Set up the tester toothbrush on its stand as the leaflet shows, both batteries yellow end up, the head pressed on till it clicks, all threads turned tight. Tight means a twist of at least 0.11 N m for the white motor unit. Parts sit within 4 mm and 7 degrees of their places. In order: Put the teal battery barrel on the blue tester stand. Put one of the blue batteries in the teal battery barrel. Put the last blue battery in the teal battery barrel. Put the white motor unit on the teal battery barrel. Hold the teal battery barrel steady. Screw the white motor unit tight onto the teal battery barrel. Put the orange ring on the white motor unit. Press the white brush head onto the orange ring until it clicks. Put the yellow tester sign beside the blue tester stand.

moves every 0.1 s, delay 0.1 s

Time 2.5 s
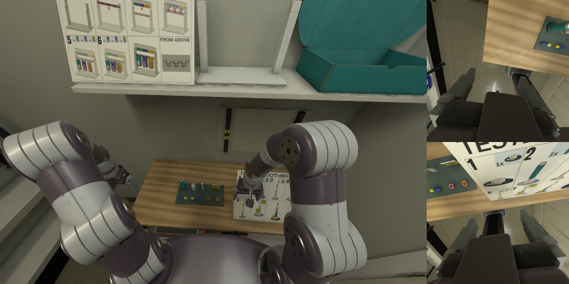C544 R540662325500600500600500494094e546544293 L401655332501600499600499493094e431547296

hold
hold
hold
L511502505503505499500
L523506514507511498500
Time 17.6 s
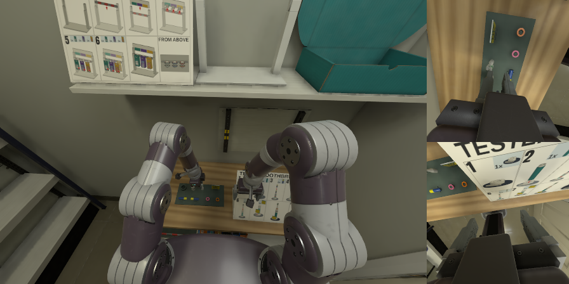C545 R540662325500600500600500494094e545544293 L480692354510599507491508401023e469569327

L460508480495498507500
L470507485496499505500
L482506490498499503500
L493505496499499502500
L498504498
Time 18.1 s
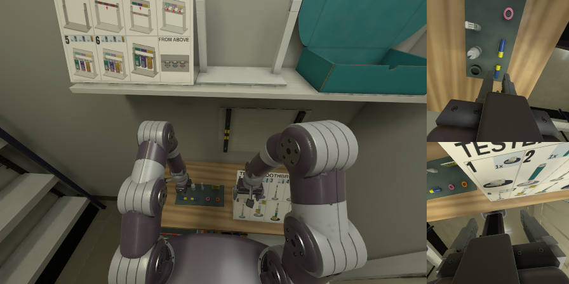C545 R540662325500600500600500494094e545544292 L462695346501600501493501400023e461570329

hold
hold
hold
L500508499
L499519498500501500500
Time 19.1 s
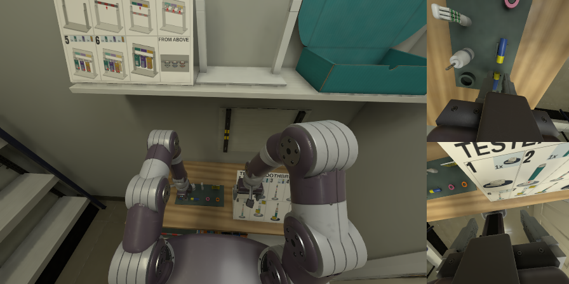C545 R540662325500600500600500494094e545544292 L462712346500600499492499400023e461585337

L500505499e501506498
Re500501501 L500501499e500502499
hold
hold
L500500499500500500478
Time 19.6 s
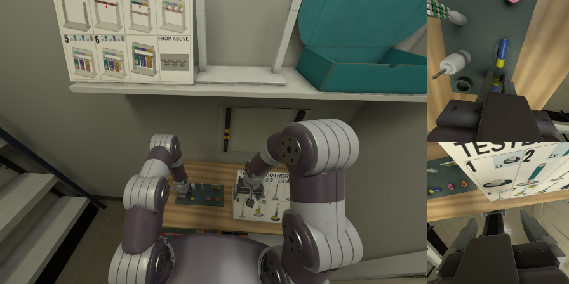C545 R540662325500600500600500494094e545543293 L461715346500600500492500400022e461589336

hold
hold
hold
hold
hold
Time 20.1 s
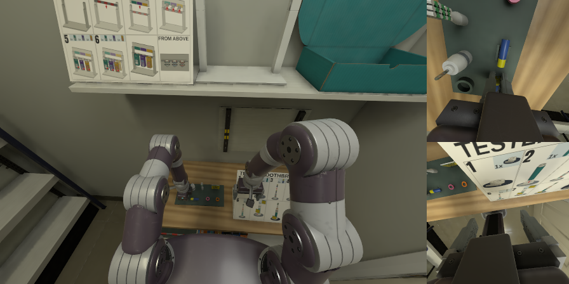C545 R540662325500600500600500494094e545543293 L461715346500600500492500400013e461589336

Re500500501 L500495499501500500500e500497494
L501488500503499500500e501489490
Re500501500 L505476503508497499500e503479483
L509467506512496499500e506470479
L518462511516496497500e511468479
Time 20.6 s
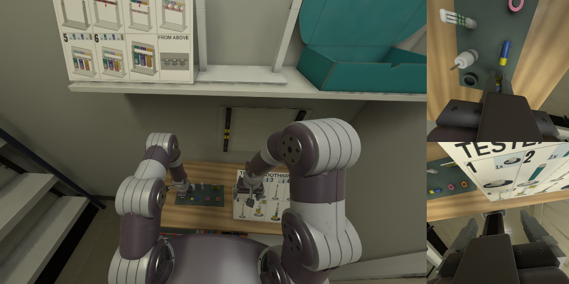C545 R540661324500600500600500494094e545542292 L463707347501600509495509400013e461583331

L529462516518498495500e516472479
L538467521517500491500
L543473522515501487500
L546477522513502484500
L548481522511502481500
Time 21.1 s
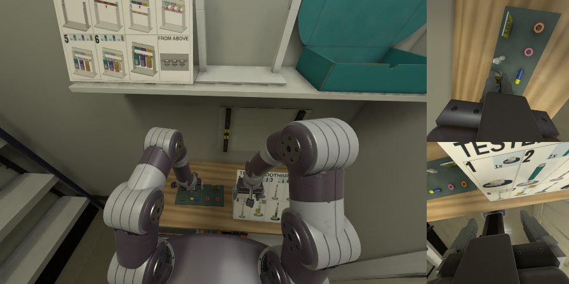C545 R540662325500600500600500494094e545543293 L481690357515591538502538408013e468570321

L550484522509502479500
L550486522507503478500
L550487522505503478500
L550489521503503478500
L550489520500503477500
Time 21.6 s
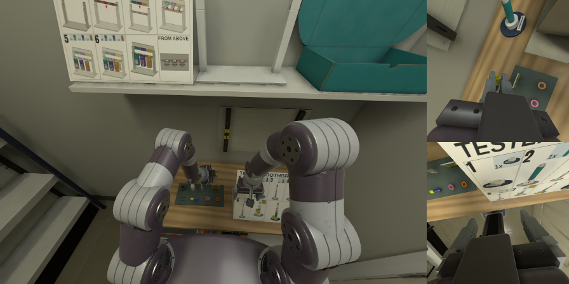C545 R540662325500600500600500494094e545543293 L509683369549573548516546413013e474573323

L550489519498504477500
L550490518496504478500
L550490517495504478500
L550490516493504478500
L549491515491505479500
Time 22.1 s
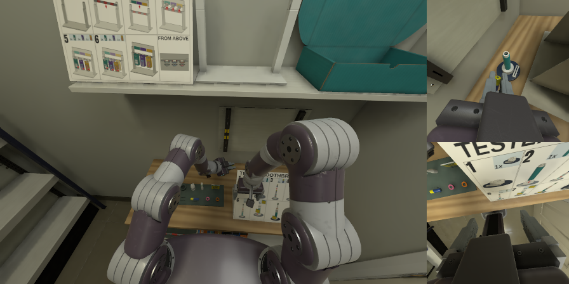C545 R540662325500600500600500494094e545543293 L537677380577550539527530409013e481584329

L548493513490506480500
L546494511489506482500
L537495506490505485500
L527498501493504490500
L514501500497502495500
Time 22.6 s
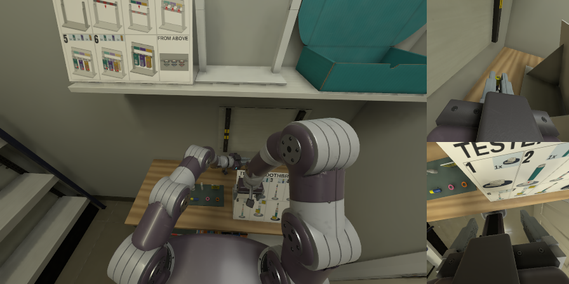C545 R540662324500600500600500494094e545543292 L561674385593529523523503403013e488602334

L503503499499501498500
L499502499
hold
hold
hold
L500500499
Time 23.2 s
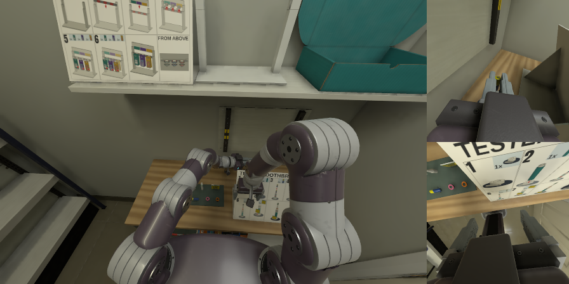C545 R540662324500600500600500494094e545543293 L563676385594526521521500402013e489607334

L501501499
L501502498
L500504498
L499504499
L499504500500500499500
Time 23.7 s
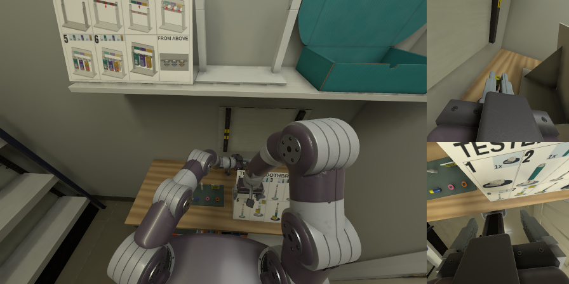C545 R540662325500600500600500494094e545543293 L564677385594526520521500402013e490608334

L498502499502499494500
L497501498503499489500
L496500498503500489500
L496500498502501490500
L496501498502500491500
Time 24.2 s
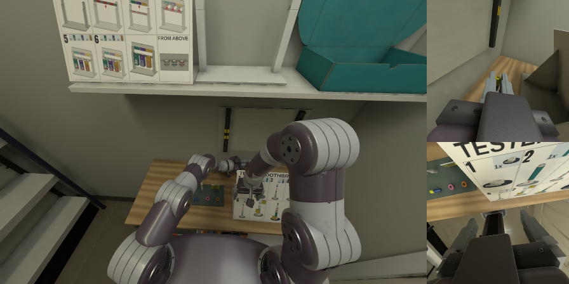C545 R540662324500600500600500494094e545543293 L563679385597512522522500402013e489616335

L496502498502500493500
L497502498501500494500
L497503498501500495500
L498504498
L499504499
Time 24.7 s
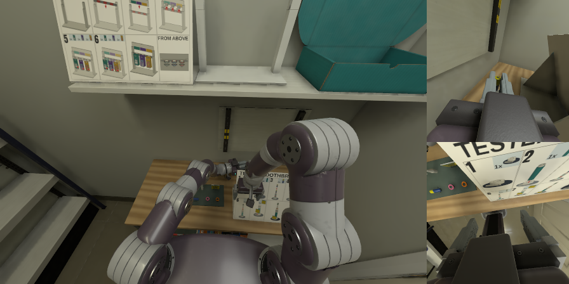C545 R540662324500600500600500494094e545543293 L561681385598500521521500402013e487625334

L499504499
L499505499
L499505499
L499504499
L499504499
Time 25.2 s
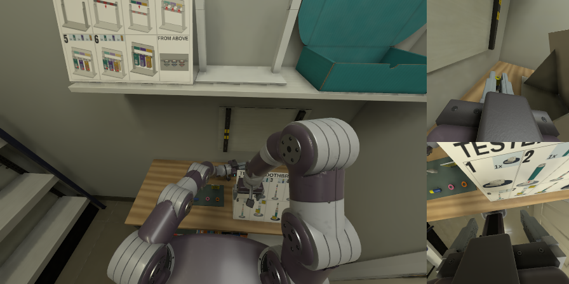C545 R540662324500600500600500494094e545543293 L561684385598500521521500402013e487629334

L500504499
hold
hold
hold
L499499498500500500511
hold
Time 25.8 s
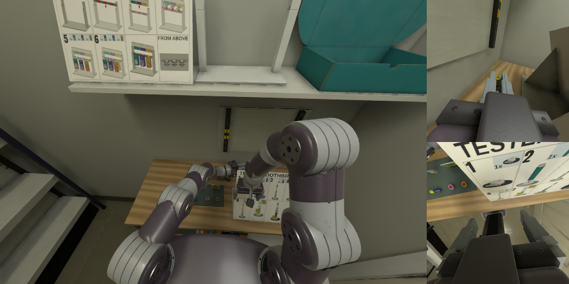C545 R540662324500600500600500494094e545543293 L561685385598500522522500402013e487631333

hold
hold
L499495499
L499488499
L495484499496498501500
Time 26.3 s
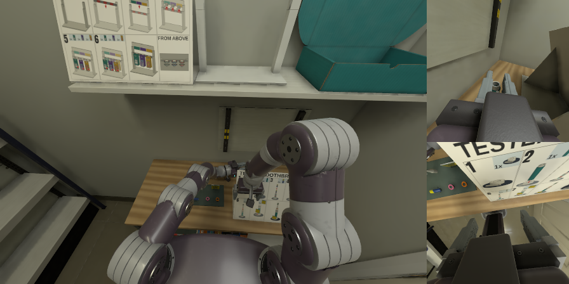C545 R540662324500600500600500494094e545543293 L561685385598500522522500402024e487630334

L486485496489495504500
L477488493484491507500
L469492489479488508500
L464496486477486507500
L463500485477485507500
